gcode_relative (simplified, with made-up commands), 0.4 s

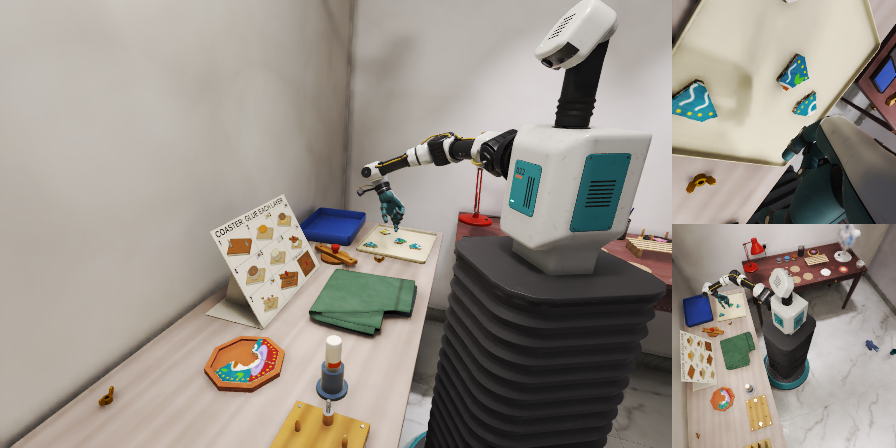R 170 -609 112, 15 86 -49, -72 -25 -64, 36, tips 15 12 124, 15 82 125, 6 44 74, -10 40 66, -21 39 60. Base. Camera 587 684 588, -14 -93 -34, -99 14 4

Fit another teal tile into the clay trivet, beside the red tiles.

G91 G1 X-38.7 Y-4.4 Z-10.0 A-1.1 B10.6 C-12.9 S36.3
